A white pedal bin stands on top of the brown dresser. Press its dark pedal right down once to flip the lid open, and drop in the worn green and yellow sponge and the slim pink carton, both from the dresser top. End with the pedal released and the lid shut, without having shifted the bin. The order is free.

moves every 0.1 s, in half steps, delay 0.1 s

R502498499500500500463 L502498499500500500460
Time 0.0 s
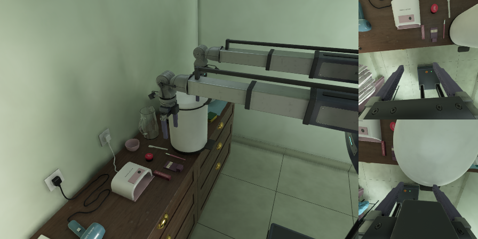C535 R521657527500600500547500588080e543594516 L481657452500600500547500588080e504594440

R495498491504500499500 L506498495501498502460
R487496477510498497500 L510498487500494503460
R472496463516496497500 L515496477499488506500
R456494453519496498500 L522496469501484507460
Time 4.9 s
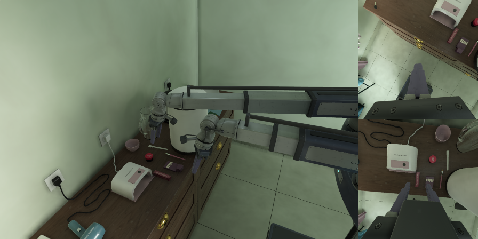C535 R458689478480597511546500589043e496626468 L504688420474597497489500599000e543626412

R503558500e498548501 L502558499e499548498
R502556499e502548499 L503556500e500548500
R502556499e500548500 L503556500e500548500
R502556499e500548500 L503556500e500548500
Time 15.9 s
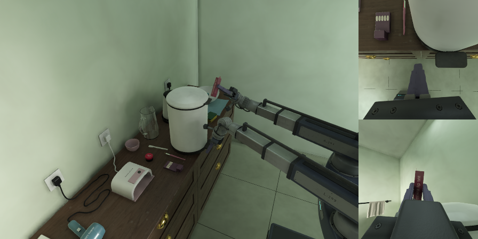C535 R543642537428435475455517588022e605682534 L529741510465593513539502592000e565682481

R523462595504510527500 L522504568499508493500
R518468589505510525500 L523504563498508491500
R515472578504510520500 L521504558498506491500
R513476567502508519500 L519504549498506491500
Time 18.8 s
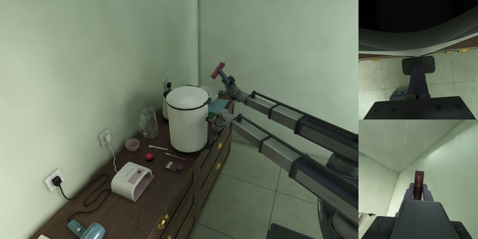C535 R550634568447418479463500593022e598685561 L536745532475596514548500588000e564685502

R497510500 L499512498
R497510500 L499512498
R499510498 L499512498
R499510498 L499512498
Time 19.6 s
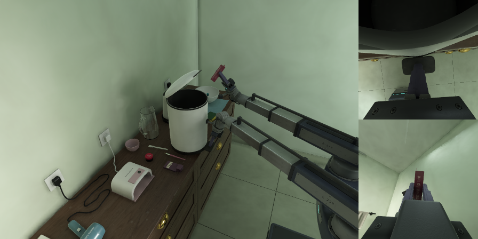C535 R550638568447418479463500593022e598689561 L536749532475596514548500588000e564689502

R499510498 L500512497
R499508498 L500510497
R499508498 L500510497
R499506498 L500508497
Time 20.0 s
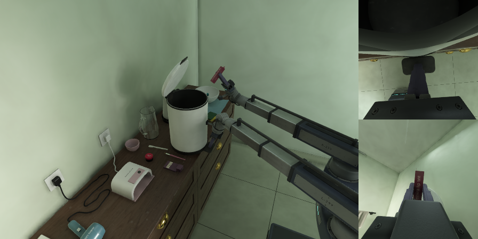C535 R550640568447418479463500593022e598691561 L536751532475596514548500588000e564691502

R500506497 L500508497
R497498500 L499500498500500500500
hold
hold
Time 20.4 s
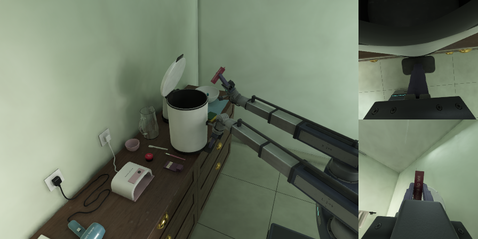C535 R550641568447418479463500593022e598692561 L536752532474596514548500588000e564692502

R499498498
hold
R496498498
R480504491502500496500
R456510481504500492500
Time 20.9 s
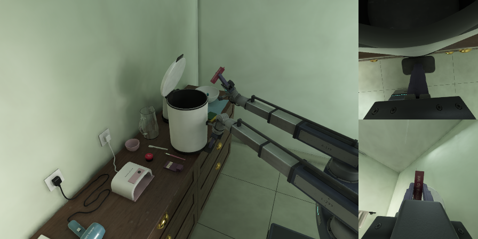C535 R550641568447418479463500593022e598692561 L536752532475596514548500588000e564692501

R434518473506500485500
R421526469508500481500
R421532469508500478500
R423536470509500477500
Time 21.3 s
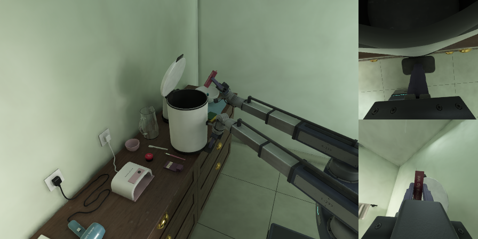C535 R537645563439425476463500593022e592692559 L536752532475596514548500588000e564692501

R434536473509500477500
R444536479508500478500
R456532481508500481500
R465528485507500484540
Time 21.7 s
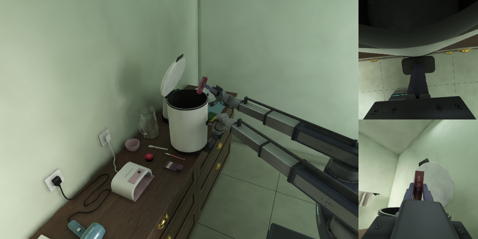C535 R525652558428436472463500593022e586692557 L536752532475596514548500588000e564692502

R477518491504500489540
R489508496502500496540
R499500498502500499540
R500500500500500500540
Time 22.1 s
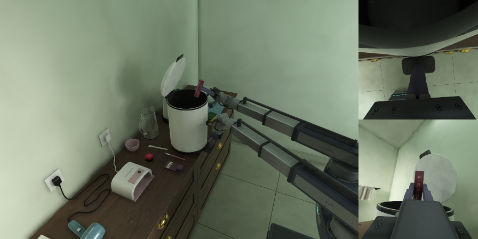C535 R521655557425441470463500593023e584692557 L536752532475596514548500588000e564692502

R500498500500500500540
R499498498500500500540
R499498498500500500534
hold
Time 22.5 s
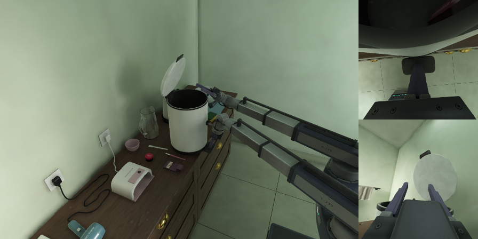C535 R521655557425441470463500593059e584692557 L536752532475596514548500588000e564692502

hold
hold
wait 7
R498500501
hold
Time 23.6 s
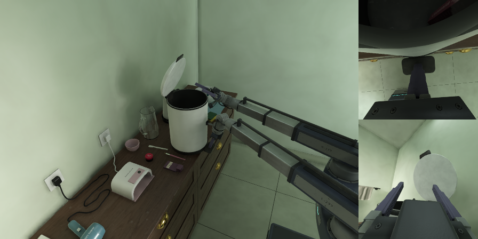C535 R521655557425441470463500593080e584692557 L536752532475596514548500588000e564692502

hold
hold
R519506508505500496500
R544516519509502492500
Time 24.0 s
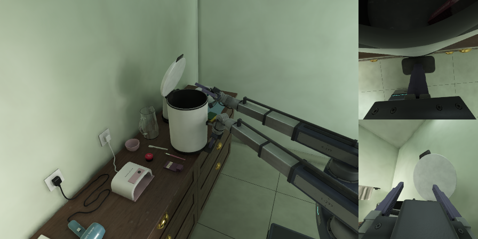C535 R521656557425442470463500593080e584692557 L536752532475596514548500588000e564692502

R568526530514502489500
R577534535517504486500
R577548540523504481500
R571560543528506477500
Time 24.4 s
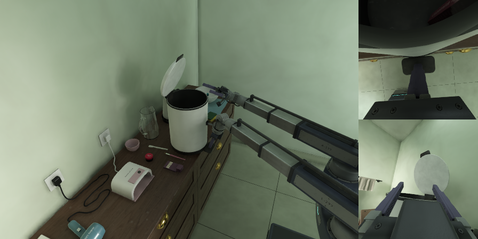C535 R535661563420451466465493593080e597692563 L536752532475596514548500588000e564692502

R562568545528506474500
R554572544530506473500
R545574543530506473500
R538576544530508473500
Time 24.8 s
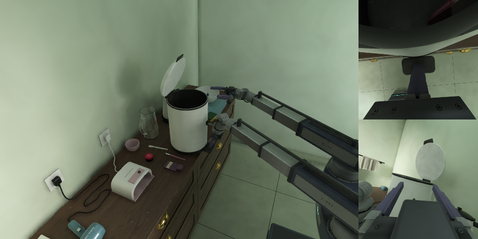C535 R547675572412473462466481592080e612692573 L536752532475596514548500588000e564692501

R533578543528508472500
R528578547528506472500
R519578549528506472500
R512578552528506472500
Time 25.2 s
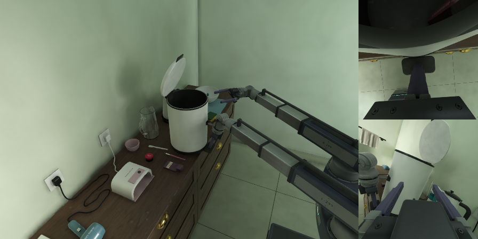C535 R554690582407497464466469589080e621692581 L536752532475596514548500588000e564692502

R503578552528506472500
R497578557530504470500
R489578556530504470500
R482576554527504470500
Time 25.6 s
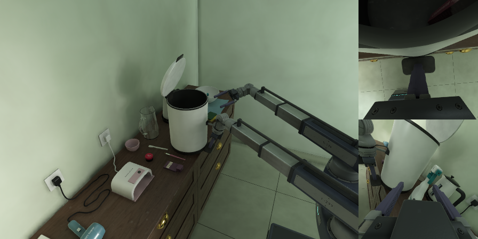C535 R554706593408522469462459583080e622692588 L536752532475596514548500588000e564692501

R476574553527504470500
R475572554527502470500
R472568554527502470500
R472564551527502470500
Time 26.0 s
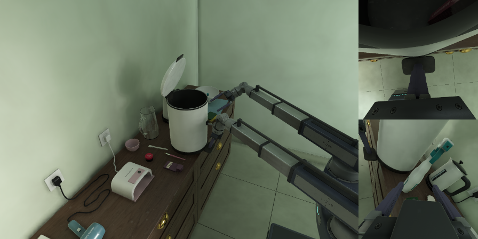C535 R550720604414545476455452575080e615692595 L536752532475596514548500588000e564692501

R474558547527500473500
R477550545524500475500
R480542539519500479500
R485532533516502482500
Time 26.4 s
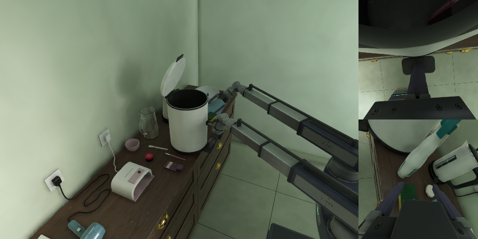C535 R545731614423562486446449567080e605692600 L536752532475596514548500588000e564692501

R490520519511502488500
hold
hold
hold
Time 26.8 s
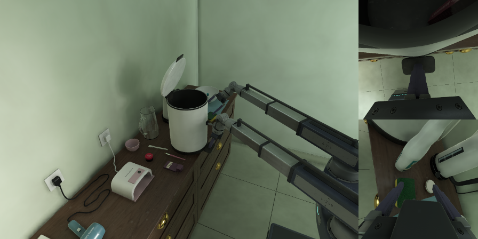C535 R544735617427568490443449564080e600692601 L536752532475596514548500588000e564692502

R506510495501500492500
R512524490502500483500
R515536490503500475500
R514540491503500469500
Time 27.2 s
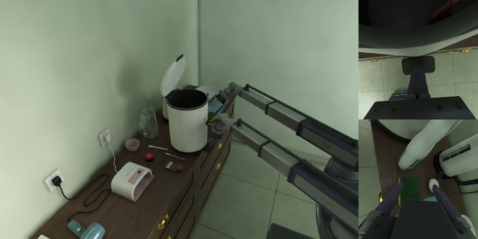C535 R545738616432573491440452564080e600692600 L536752532475596514548500588000e564692501

R509542495503500466500
R503542497505500465500
R498538501505500465500
R498532504506500467500
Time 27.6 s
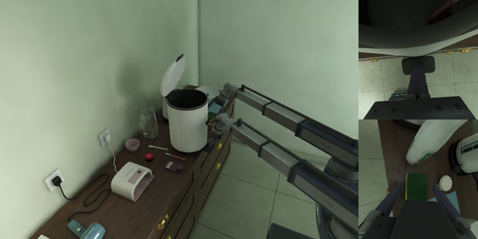C535 R547746615451587493430465563080e592692598 L536752532475596514548500588000e564692501

R495526504505500468500
R495522504504500471500
R497516503503500475500
R498512501504500479466
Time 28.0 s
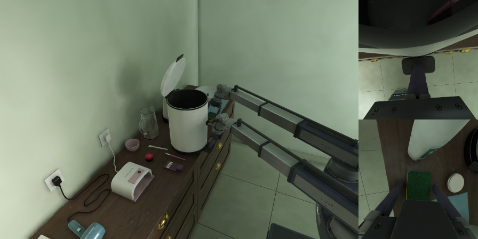C535 R546752616470595496424479562080e580692598 L536752532475596514548500588000e564692502

R500508500503500482500
R500504497503500487500
R500502497501500492500
R502500499
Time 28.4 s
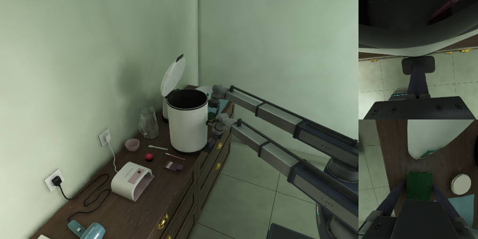C535 R546753616480598497422486562072e573692598 L536752532475596514548500588000e564692502

hold
hold
hold
hold
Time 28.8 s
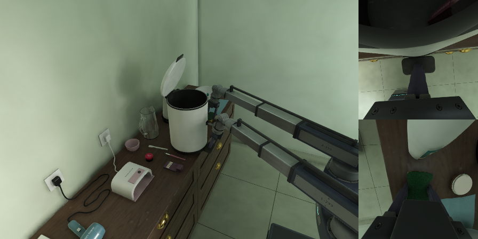C535 R547753616481598497422487562047e573692598 L536752532475596514548500588000e564692502

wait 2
R497494500499500508500
R497488500498500520500
R497480500496500529500
R496474498495500535500
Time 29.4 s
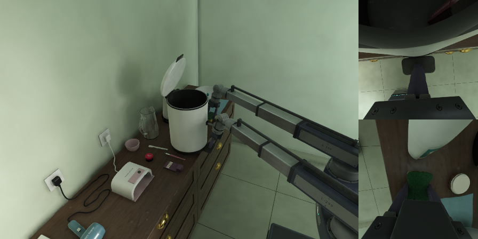C535 R546753617475597497423483562047e576692598 L536752532475596514548500588000e564692502

R497466500495500538500
R500458500494500541500
R513452500490502542500
R524448498486502540500
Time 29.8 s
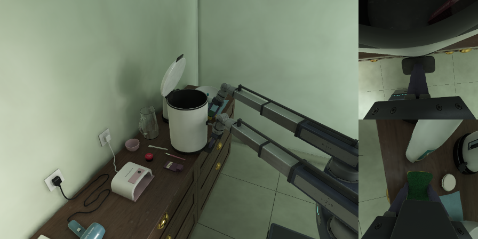C535 R546747617452587493430466563047e589692599 L536752532475596514548500588000e564692502

R529444492482502538500
R526440481481500536500
R524436473478500536500
R525432467477502535500
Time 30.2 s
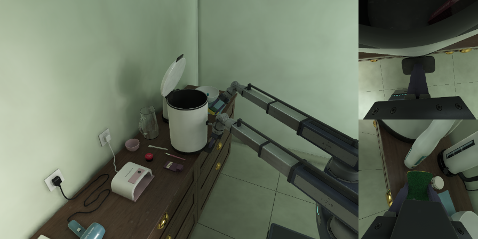C535 R551736615431571485441456568047e605692602 L536752532475596514548500588000e564692502

R522430461475500533500
R521426460475500533500
R516424456473498533500
R512422454473498533500
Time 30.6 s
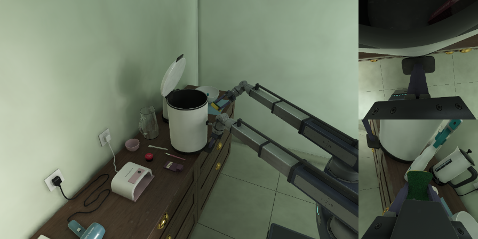C535 R556723608416549476452456576047e618692600 L536752532475596514548500588000e564692502

R506418451473496533500
R504416448473496533500
R500416446474496531500
R497414446473496533500
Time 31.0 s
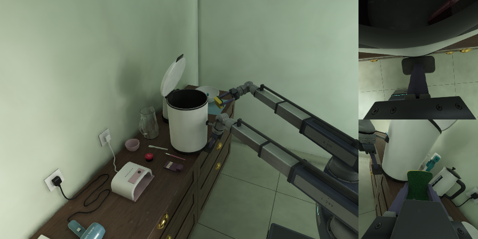C535 R558708599409525467460461583047e624692596 L536752532475596514548500588000e564692502

R493412447471494531500
R491412451471494531500
R488412450473494533500
R485412453474494531500
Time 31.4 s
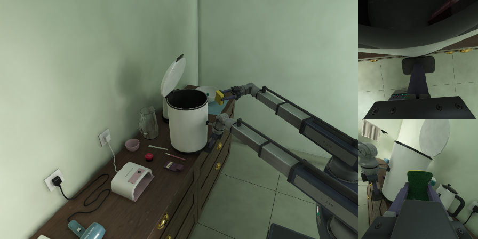C535 R557691589408498462464469588047e625692589 L536752532475596514548500588000e564692502

R480412457474494531500
R478414461474494531500
R474414462473494533500
R471416464471494531500
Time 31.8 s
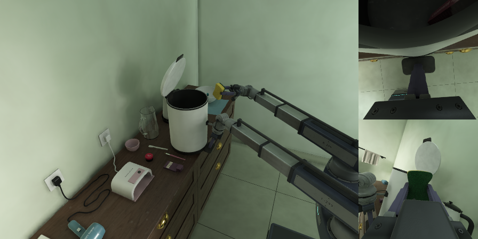C535 R554674580412472461466478592047e619692582 L536752532475596514548500588000e564692502

R465420464471494531500
R460424463473494530500
R447432458473494527500
R434442453475494523500
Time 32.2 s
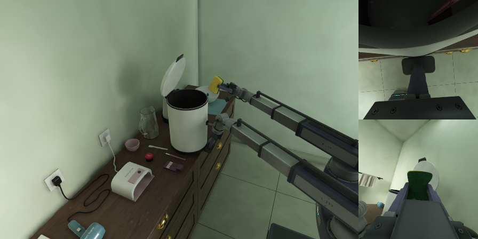C535 R548659573423447465466489593047e609692573 L536752532475596514548500588000e564692502

R422466452482496512500
R418490453490498500500
R423508457496498493500
R431518463500498487500
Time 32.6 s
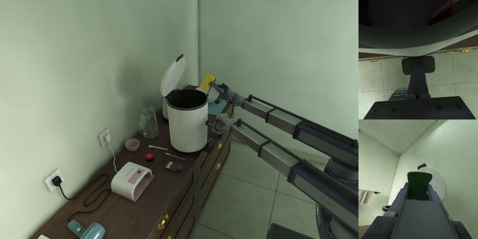C535 R534652564429436471464498593047e593692562 L536752532475596514548500588000e564692502

R442522470504500486500
R455520477503500487500
R475514485
R489506493502500496500
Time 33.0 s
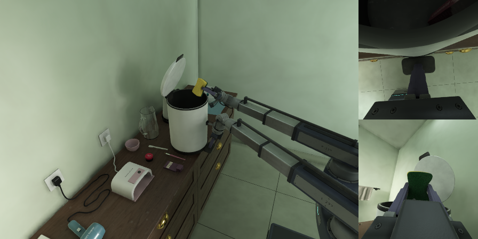C535 R522656558425441470463500593047e585692557 L536752532475596514548500588000e564692502

hold
hold
hold
hold
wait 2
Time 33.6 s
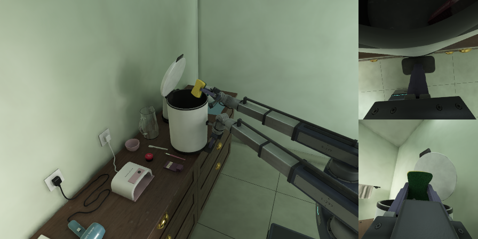C535 R521656557424443470463500593047e585692557 L536752532475596514548500588000e564692502

hold
R499498498500500500533
hold
hold
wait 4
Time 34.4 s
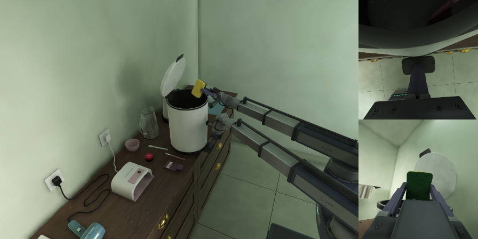C535 R521656557424443470463500593066e585692557 L536752532475596514548500588000e564692502

hold
hold
hold
hold
